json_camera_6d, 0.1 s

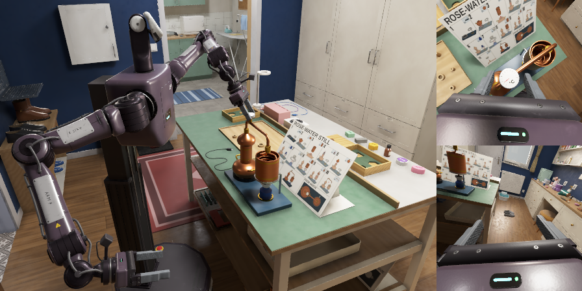R -158 328 853, 94 0 33, 33 10 -94, 110. L 142 -137 1358, 50 83 24, -32 43 -84, 60. Base. Camera 1634, -3 -89 -45
{"right": {"position": [-0.158, 0.328, 0.853], "rotation": [0.033, -0.995, -0.094, 0.329, 0.100, -0.939], "gripper": 0.110}, "left": {"position": [0.142, -0.137, 1.358], "rotation": [0.806, -0.347, -0.479, -0.315, 0.433, -0.844], "gripper": 0.060}, "base": [0.000, 0.000, 0.000]}

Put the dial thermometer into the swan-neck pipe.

{"right": {"position": [-0.158, 0.329, 0.853], "rotation": [0.032, -0.995, -0.093, 0.329, 0.098, -0.939], "gripper": 0.110}, "left": {"position": [0.137, -0.146, 1.354], "rotation": [0.806, -0.347, -0.479, -0.315, 0.433, -0.844], "gripper": 0.060}, "base": [0.000, 0.000, 0.000]}
